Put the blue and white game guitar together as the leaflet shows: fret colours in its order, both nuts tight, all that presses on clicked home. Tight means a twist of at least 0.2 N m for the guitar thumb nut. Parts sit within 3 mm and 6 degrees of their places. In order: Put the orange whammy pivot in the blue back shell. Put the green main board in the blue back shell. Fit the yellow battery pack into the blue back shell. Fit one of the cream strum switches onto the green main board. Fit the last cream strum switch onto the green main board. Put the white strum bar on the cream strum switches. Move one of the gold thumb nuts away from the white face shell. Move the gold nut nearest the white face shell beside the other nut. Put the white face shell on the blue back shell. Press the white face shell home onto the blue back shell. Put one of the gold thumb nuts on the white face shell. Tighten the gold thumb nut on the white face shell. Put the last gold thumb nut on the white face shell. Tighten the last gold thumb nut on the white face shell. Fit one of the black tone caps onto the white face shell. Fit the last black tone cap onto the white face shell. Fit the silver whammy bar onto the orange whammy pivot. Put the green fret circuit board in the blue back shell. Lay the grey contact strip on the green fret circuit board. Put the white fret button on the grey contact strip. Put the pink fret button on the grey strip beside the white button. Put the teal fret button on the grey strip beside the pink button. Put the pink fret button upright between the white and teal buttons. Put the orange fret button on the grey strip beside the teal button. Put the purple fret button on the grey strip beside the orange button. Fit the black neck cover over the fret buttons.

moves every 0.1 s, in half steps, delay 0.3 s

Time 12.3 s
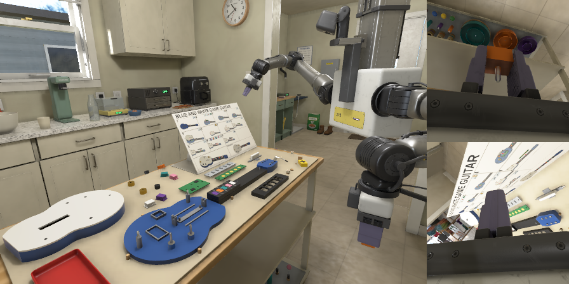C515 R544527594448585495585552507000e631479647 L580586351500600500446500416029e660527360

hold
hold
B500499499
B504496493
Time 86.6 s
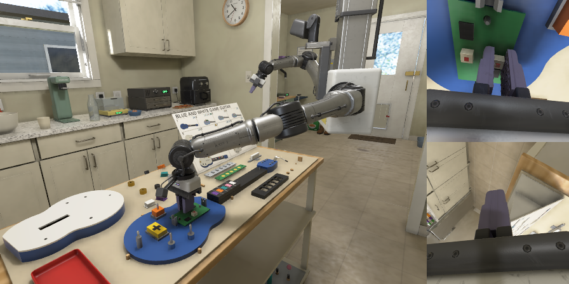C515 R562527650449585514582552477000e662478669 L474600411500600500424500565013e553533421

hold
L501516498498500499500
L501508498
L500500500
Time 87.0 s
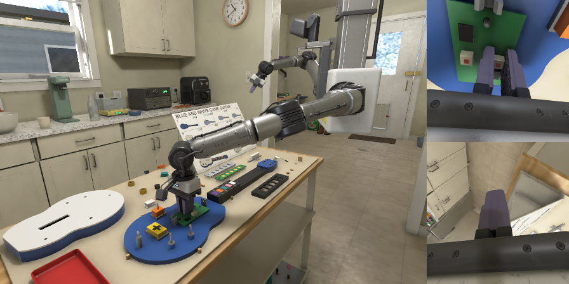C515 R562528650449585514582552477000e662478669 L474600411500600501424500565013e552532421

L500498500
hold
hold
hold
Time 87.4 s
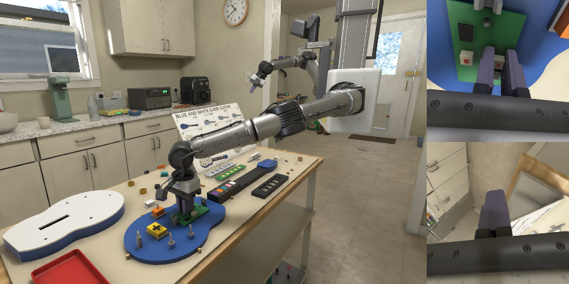C515 R562527650449585514582552477000e662478669 L474600411500600500424500565013e552532422

L501500498500500500517
hold
L500500500
hold
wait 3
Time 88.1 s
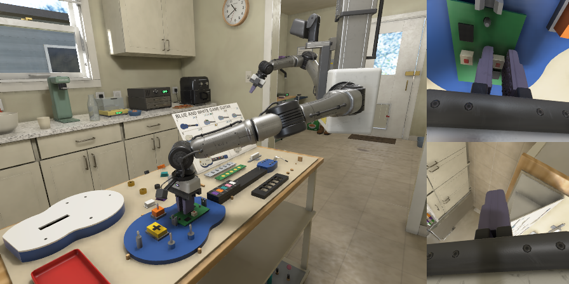C515 R562527650449585514582552477000e662478669 L474600411500600500424500565029e552532422

hold
L500494500
L500482500
L504464506
L510442516
L523438539
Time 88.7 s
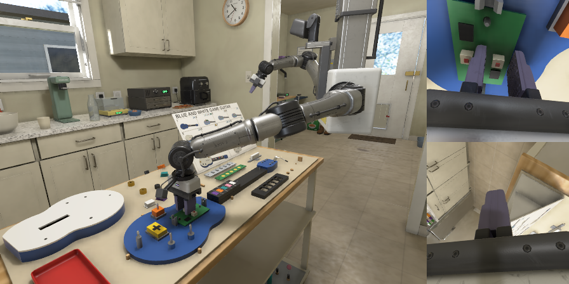C515 R562527650449585514582552477000e662478669 L474599411500600500424500565030e553531421

L539452565
Re501500498 L550474583e536470460
L555492591e528478472
L554500592
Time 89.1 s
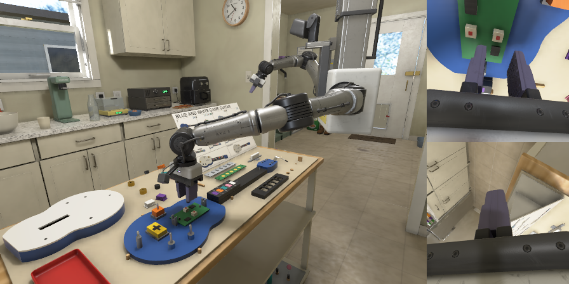C515 R562527650449585514582552477000e662478669 L479587420500600500424500565030e559524413

L554502592
L555504595
L554504592
L554504592e495490506
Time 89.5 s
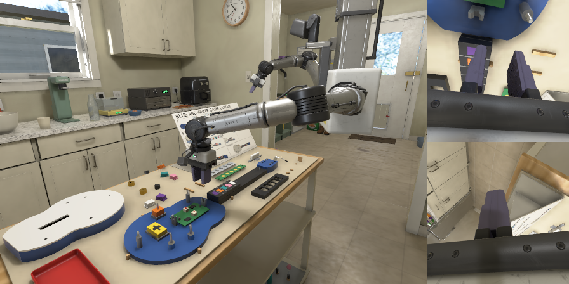C515 R562527650449585514582552477000e663478669 L491585440500600499424500565030e564521408

L554504592
L554504592
L554506592
L555504595
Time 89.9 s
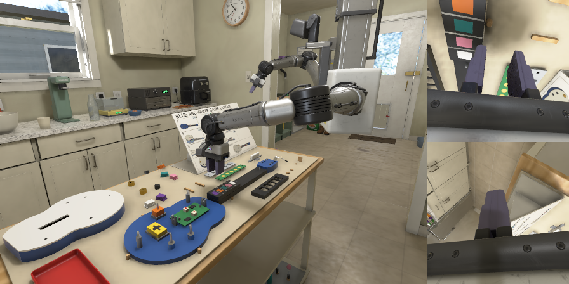C515 R562528650450585514582552477000e662478669 L503586460500600499424500565030e563519408

L554504592e469494534
L555504591e466492541
L554502592e464494545
L554502592e462492553
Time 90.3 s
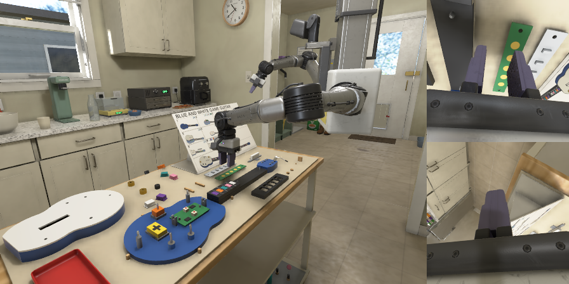C515 R562527650449585514582552477000e662478669 L515587480500600500424500565030e558519414

L552502591
L553504590501502498500
L555502591
L554502592
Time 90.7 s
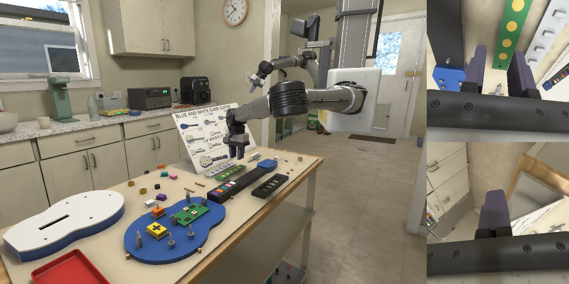C515 R562528650450585514582552477000e663478669 L527588500500600500424500565030e550517425

L554502592e463496587
L553502590e467494587
L551502586e473500589
L543502571
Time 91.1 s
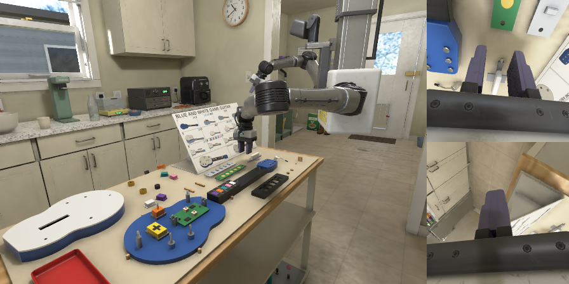C515 R562527650450585514582552477000e662478669 L539588520501600500424501565030e541517442

L529502548502500501500
L516502526
hold
hold
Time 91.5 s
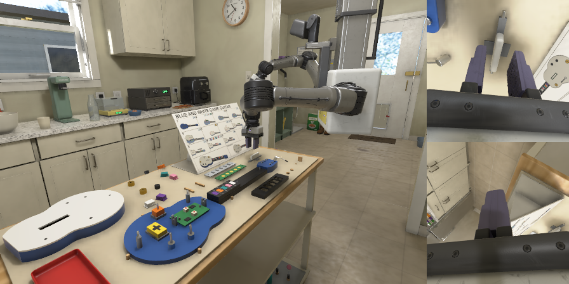C515 R562527650450585514582552477000e662478669 L548588536500600500424500565030e537517458

hold
hold
L503512504
L506524505
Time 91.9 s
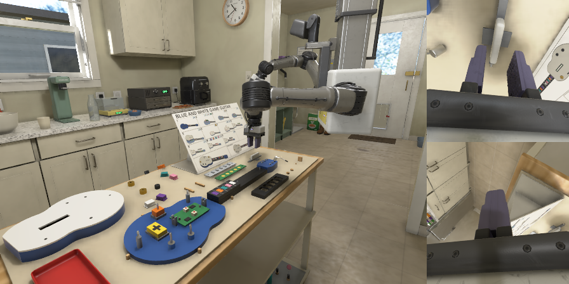C515 R562527650449585514582552477000e663478669 L549588537500600500424500565030e537518460

L509538509
L509548509
L506546505
L502536501
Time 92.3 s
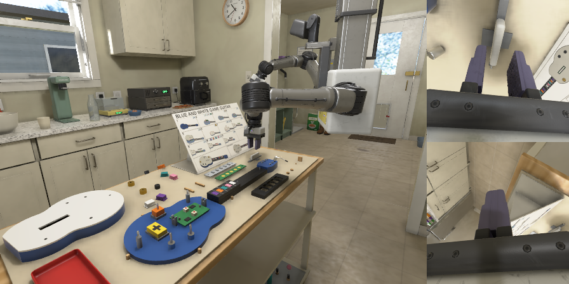C515 R562527650449585514582552477000e663478669 L550593538500600500424500565030e536521461

L500524500
L500514500
hold
hold
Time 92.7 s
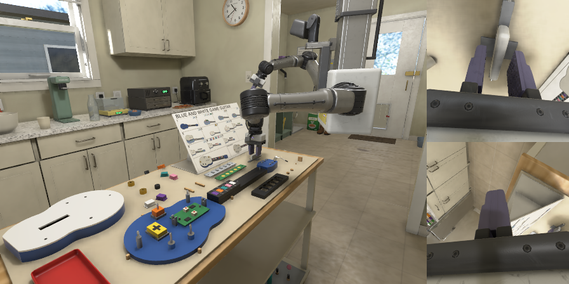C515 R562527650449585514582552477000e663478669 L551602538500600500424500565030e536526463

L500500500
hold
L500500500498498499470
hold
L499500502500500500500
Le499492502
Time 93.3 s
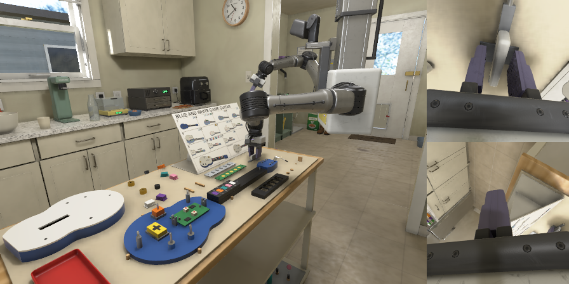C515 R562527650449585514582552477000e663478669 L551602538500600500424500565030e536527464

hold
hold
L501498498
L501488498
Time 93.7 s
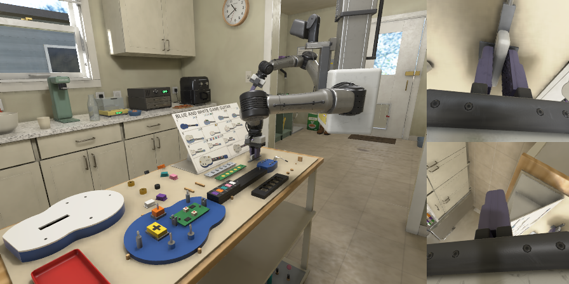C515 R562527650449585514582552477000e663478669 L551602539500600500424500565011e536526464

L499476497
L494454490
L487438478
L472440450
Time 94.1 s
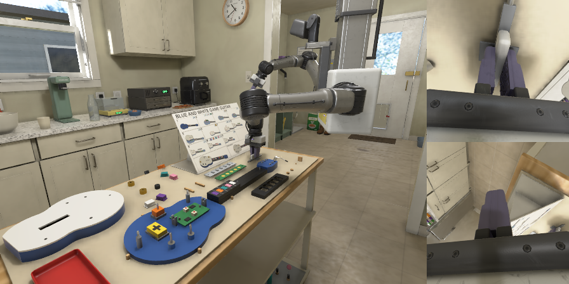C515 R562527650449585514582552477000e663478669 L551600538500600500424500565011e536524463

L461456426
L453474416e527480411
L450488412e532488411
L449494411e536496411
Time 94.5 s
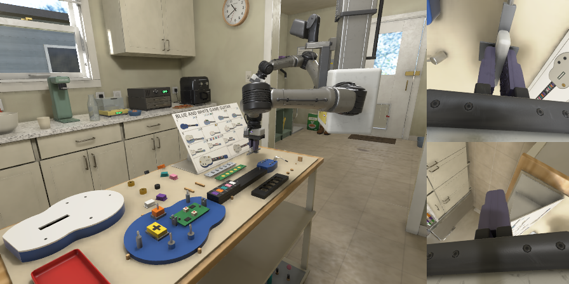C515 R562527650449585514582552477000e663478669 L547589531500600500424500565011e539517450

L451496410e539500419
L450496408e542500422
L449494409
L449494411
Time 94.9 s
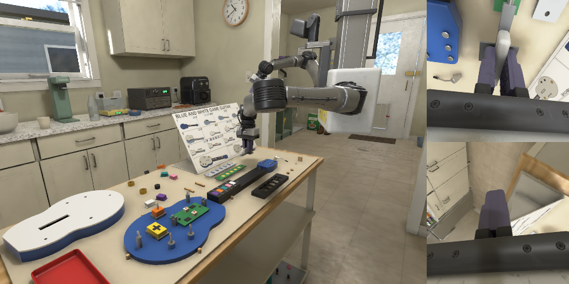C515 R562528650449585514582552477000e663478669 L536586511500600500424500565011e546516431

L450496412
L450494412
L449494409
L449494409e533498465
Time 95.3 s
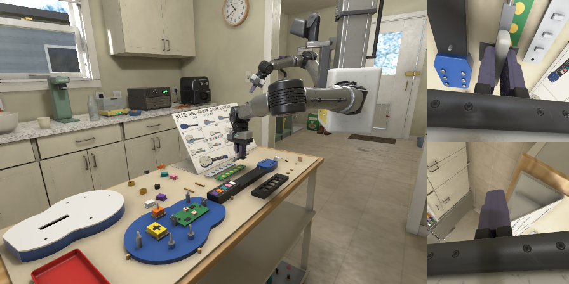C515 R562528650449585514582552477000e662477669 L525585491501600500424500565011e556517417

L450496412
L450494412
L451494410
L449496409
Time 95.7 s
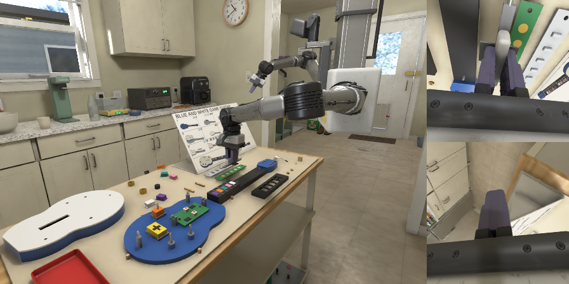C515 R562528650449585514582552477000e663478669 L512584469501600500424500565011e563518409

L449496411
L449496411e507498495
L450494412e500496500
L449492409e496502503
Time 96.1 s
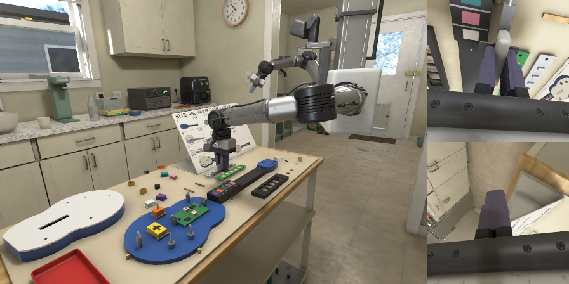C515 R562527650449585514582552477000e663478669 L502583452501600500424500565011e567520405

L450496412e488502510
L450498412
L449502414
L450514417
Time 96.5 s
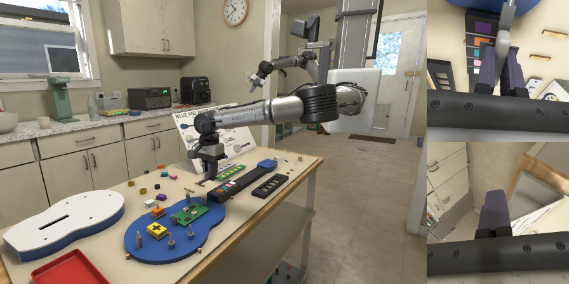C515 R562528650449585514582552477000e662478669 L490581430501600500424500565011e566520406

L457526426
L473530452
L485526477
L493516492
